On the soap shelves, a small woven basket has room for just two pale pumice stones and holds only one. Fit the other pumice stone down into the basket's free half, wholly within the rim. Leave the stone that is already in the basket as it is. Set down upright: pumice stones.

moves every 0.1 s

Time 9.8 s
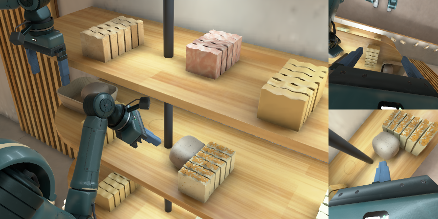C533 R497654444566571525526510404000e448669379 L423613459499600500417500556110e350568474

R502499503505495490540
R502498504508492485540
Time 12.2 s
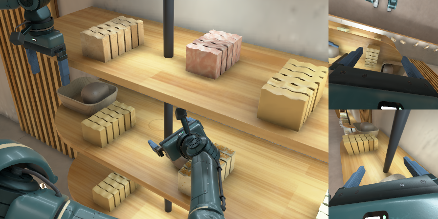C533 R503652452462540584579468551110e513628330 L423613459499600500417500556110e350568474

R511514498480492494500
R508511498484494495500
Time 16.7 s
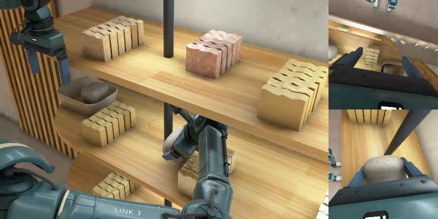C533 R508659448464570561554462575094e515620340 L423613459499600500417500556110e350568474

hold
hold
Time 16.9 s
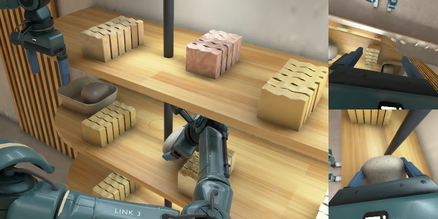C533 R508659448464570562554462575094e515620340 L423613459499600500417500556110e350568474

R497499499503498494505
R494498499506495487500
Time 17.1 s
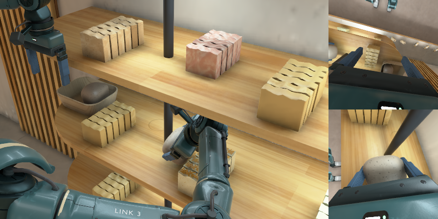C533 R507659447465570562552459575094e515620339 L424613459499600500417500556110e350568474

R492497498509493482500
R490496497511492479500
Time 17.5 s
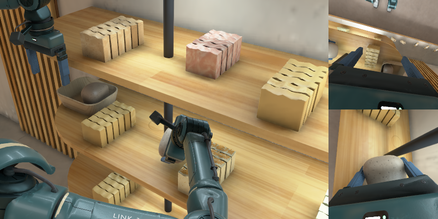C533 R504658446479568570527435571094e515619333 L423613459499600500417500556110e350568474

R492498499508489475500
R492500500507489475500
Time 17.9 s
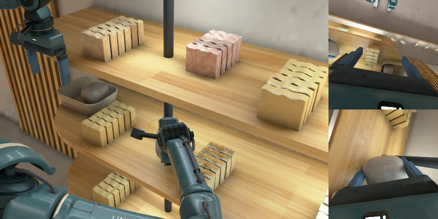C533 R501657446493565575489424565094e515619331 L423613459499600500417500556110e350568474

R494501502506490474500
R494501502505490473500
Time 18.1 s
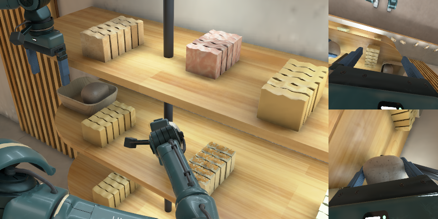C533 R500657446498563577475425561094e515619330 L423613459499600500417500556110e350568474

R493501502504491474500
R493502502504491474500e499504503
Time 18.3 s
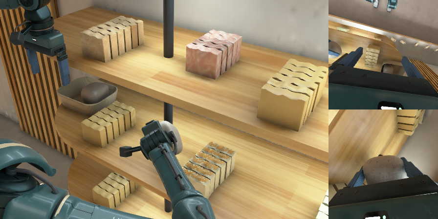C533 R498658447504560580456429555094e515621331 L423613459499600500417500556110e350568474

R493502503504490473500
R493502503504491473500
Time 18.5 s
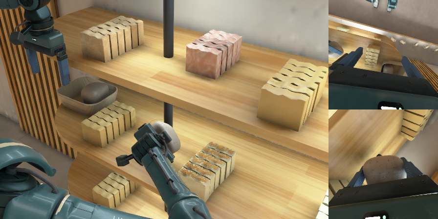C533 R496658447511555583435441548094e515622331 L423613459499600500417500556110e350567474

R493503503504491473500
R493504503503491473500
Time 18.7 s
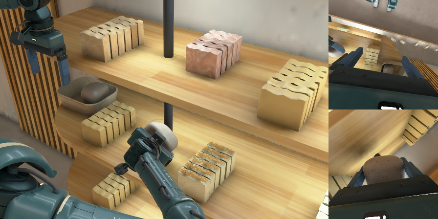C533 R495659448516549586422453541094e514624332 L423613459499600500417500556110e350567474

R492505503503492474500
R491506503503493476500
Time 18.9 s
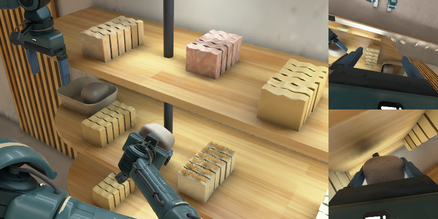C533 R493660449520544588412469535094e513627333 L423613459499600500417500556110e350567474

R491509502503493478500
R493511502502493480500e497509504
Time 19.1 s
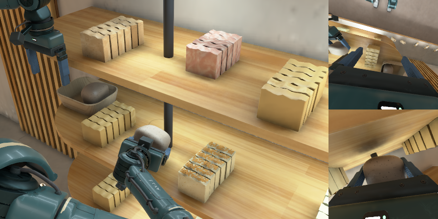C533 R491662449522538590406483530094e512630333 L423613459499600500417500556110e350567474

R494513501502495483500e497509504
R494514502501496486500
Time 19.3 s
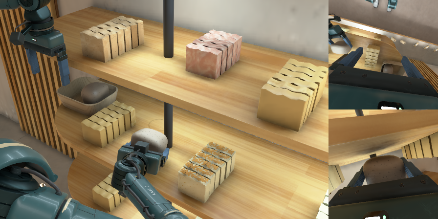C533 R490664449523534591403496525094e512631334 L423613459499600500417500556110e350568474

R495514501501497490500
R497511501500497493500
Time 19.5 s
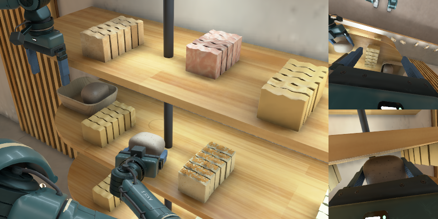C533 R489668450523531592403503523094e511634335 L423613459499600500417500556110e350568474

R498506500
hold
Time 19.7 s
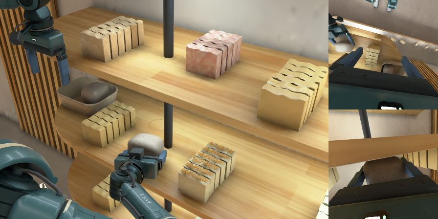C533 R488668450523530593403507522094e510634335 L423613458499600500417500556110e350567474

R499504501499500501500
hold
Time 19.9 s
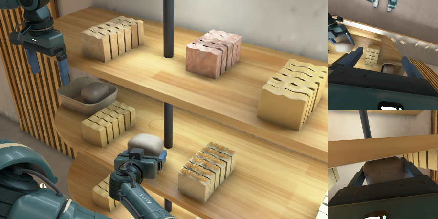C533 R488668450523530593403507522094e510634335 L423613458499600500417500556110e350567474

hold
R499504500500500502516
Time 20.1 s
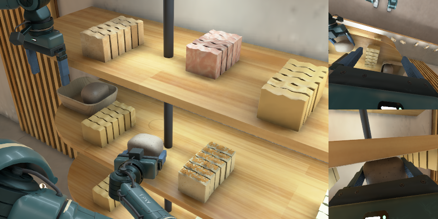C533 R488668450524530593403508522094e510634335 L423613458499600500417500556110e350568474

hold
hold
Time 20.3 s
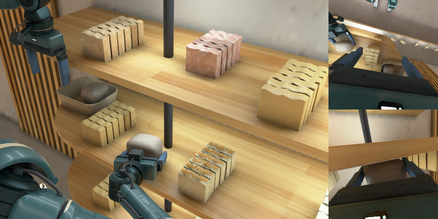C533 R488669450523530593403507522100e510635335 L423613459499600500417500556110e350568474

R501500501
R501499499 L499500498
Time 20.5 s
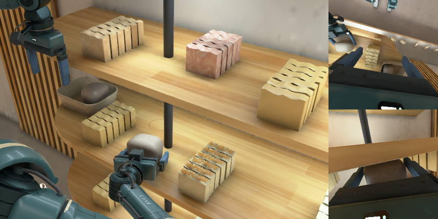C533 R488669450523530593403506522110e510635335 L423613459499600500417500556110e350568474

R499496493 L497503491502503497500
R497492485 L494506483504507494500
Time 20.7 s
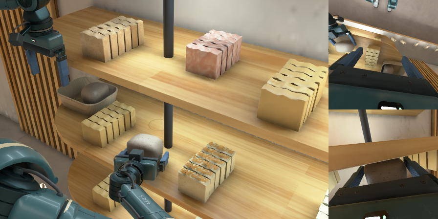C533 R488669449523530593403506522110e510634334 L423613458500600500418500557110e349568474

R494489477 L492508476505510491500
R492490471 L493511473505512490500
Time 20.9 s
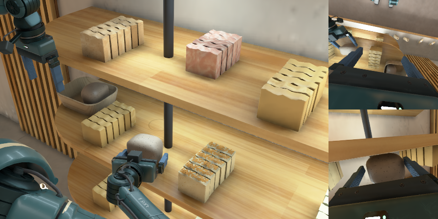C533 R487667445523530592403506522110e511633330 L422615454505600504422502562110e346568474

R492492467501499499500 L499513478504514489500
R495496465502499498500 L506514484503515489497
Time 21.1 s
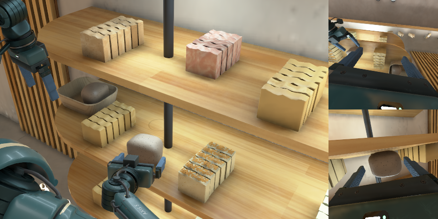C533 R486665439523530593403506522110e511630324 L421617448513599507428505569110e344569475

R499503464504500497500 L511515489503515489500
R502509464504500497500 L513516491502515489500
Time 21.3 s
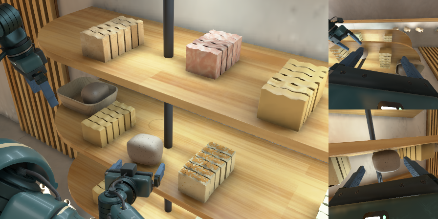C533 R485665429523527593403508522110e510628317 L423621444525597507439510579107e343572476

R503512464504499497500e495484473 L515516494501516489500e496514505
R503512466504499497500 L517516496501516490500
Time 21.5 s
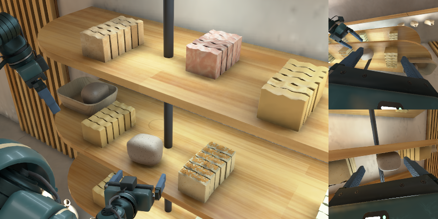C533 R486666423523524594403509522110e508624310 L425624443531595505447513584107e342575477

R503511471504499497500 L519518497501516490500
R502508477 L521519497501515489497
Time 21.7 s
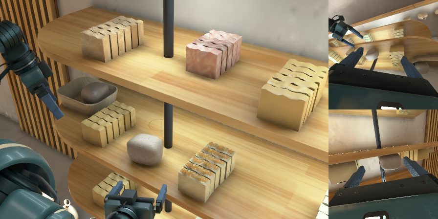C533 R486669416523521595403510521110e507621306 L429627442538592502459515590107e342579478

R501504488501500499500 L523520498501515488500
L524521499501515488500
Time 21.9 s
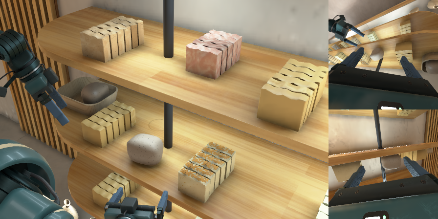C533 R487670411523519595403511521110e507620305 L435633441548588497474518595104e343584480

L526524499501515488500
L528525499501514488500
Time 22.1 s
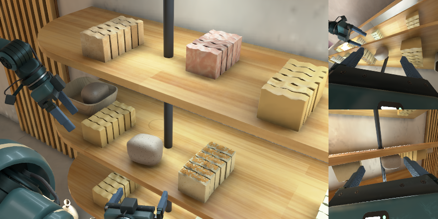C533 R487670412523519595403511521110e507620305 L441638441555583491487519597104e344589481

R500500500 L532528498503513487500
L535530499504512486497e516527502
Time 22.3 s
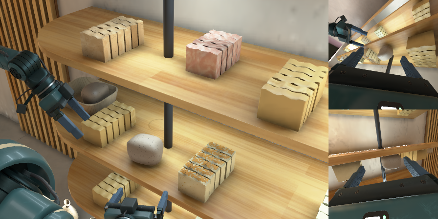C533 R487670412523519595403512521110e507620305 L447643441561578487498518598104e346595482

L539529501504510487500e522525500
L540526505504508490500e525521498
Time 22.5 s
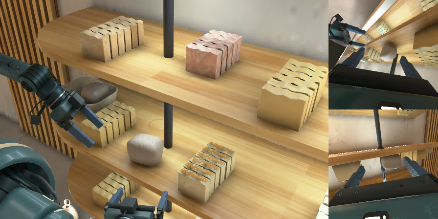C533 R487670412523519595403512521110e507620305 L456650441567572484508515599101e351601482

L533519506503505494500
L525511506502503496500
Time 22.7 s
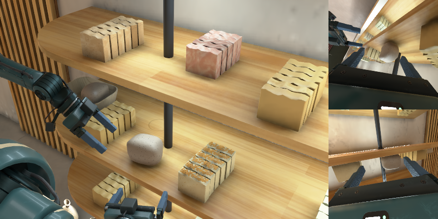C533 R487671412523519595403511521110e507620305 L463655443570569483513512598101e356604481

L513504504
L504502502
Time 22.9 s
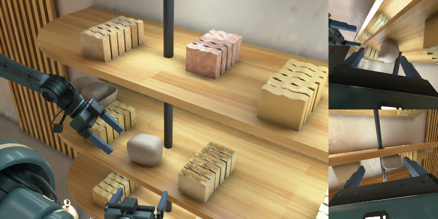C533 R487670412523519595403511521110e507620305 L466656444571568482515510598101e358605481

hold
hold
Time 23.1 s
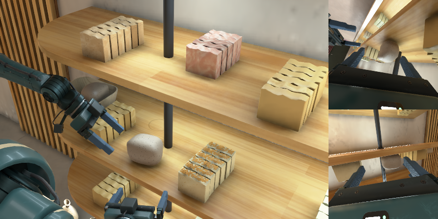C533 R487670412523519595403512521110e507620305 L466656444571568482514510598101e358605481

L512503502501501499500
L525507504503503497500
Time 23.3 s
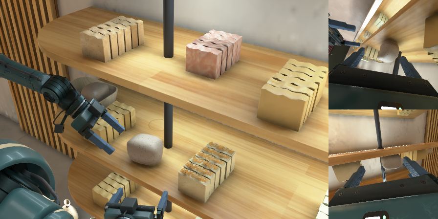C533 R487670412523519595403512521110e507620305 L468656444572568482515510598101e360606481

L533509505503504497500
L533507505503503497500
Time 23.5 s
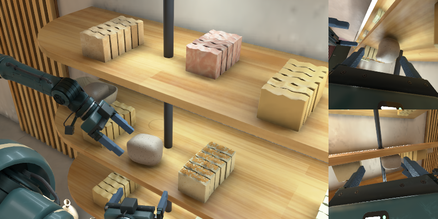C533 R487670412523519595403512521110e507620305 L473658445572567482517507598101e365607479

L529506504502503497500
L524505502502503497500
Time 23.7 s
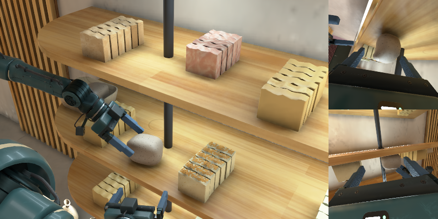C533 R487670412523519595403511521110e507620305 L480659446573566482520505598101e370609478

L519503501e515500494
L514502500501501498500
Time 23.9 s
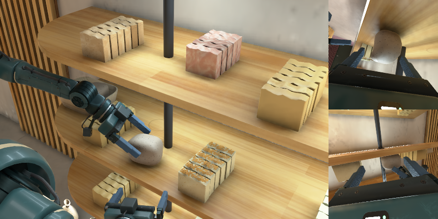C533 R487670412523519595403511521110e507620305 L486661446574564481522503597101e374609476

L508501500
hold
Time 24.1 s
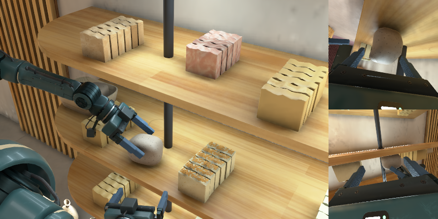C533 R487670412523519595403511521110e507620305 L488661446575564481523503597101e375610476

hold
L499500500500500500494
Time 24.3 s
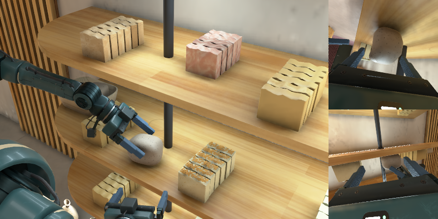C533 R487670412523519595403511521110e507620305 L488661446575563481523503597101e376610476

hold
hold
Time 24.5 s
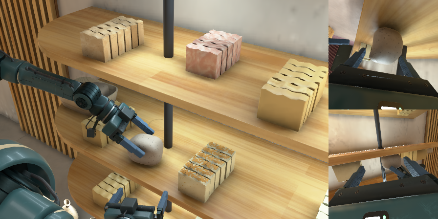C533 R487670412523519595403511521110e507620305 L488661446575563481523503597096e375610476

L500500500500500500494
hold
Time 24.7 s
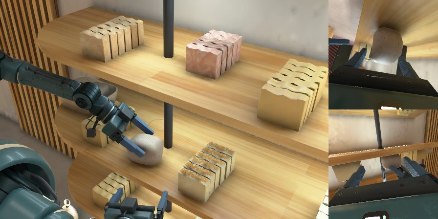C533 R487670412523519595403512521110e507620305 L488661446575563481523503597089e375610476

L500500500500500500494
hold
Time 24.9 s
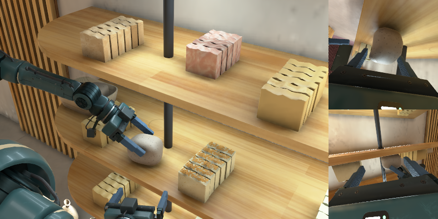C533 R487670412523519595403512521110e507620305 L488661446575563481523503597083e375610476

L500500500500500500494
hold
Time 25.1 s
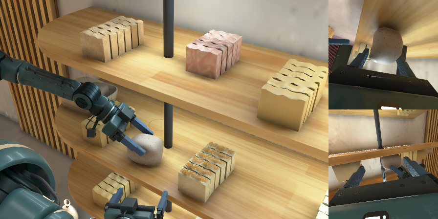C533 R487670412523519595403512521110e507620305 L488661446575563481523503597079e375610476

L500500500500500500494
hold
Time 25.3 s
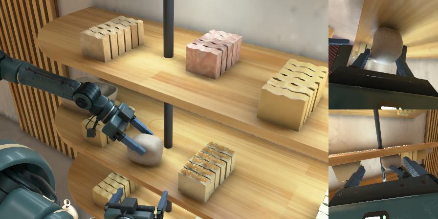C533 R487670412523519595403511521110e507620305 L488661446575563481523503597071e375610476

L500500500500500500494
hold
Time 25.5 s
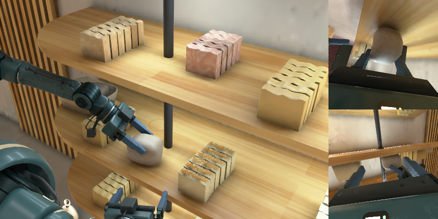C533 R487670412523519595403511521110e507620305 L488661446575563481523503597065e375610476

L500500500500500500494
hold
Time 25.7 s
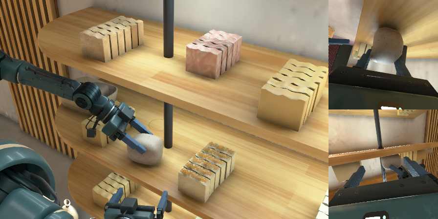C533 R487670412523519595403511521110e507620305 L488661446575563481523502597062e375610476

L500501500500500501494
hold
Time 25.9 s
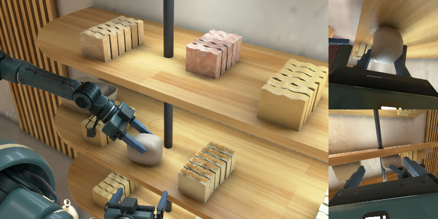C533 R487670412523519595403512521110e507620305 L488661446575564481523502597061e376609476

L500501500500500500494
hold
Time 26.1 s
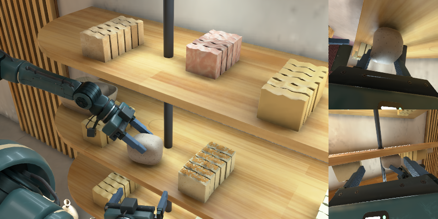C533 R487670412523519595403511521110e507620305 L488661446575564481523502597061e376609476

hold
L497497500500499500500
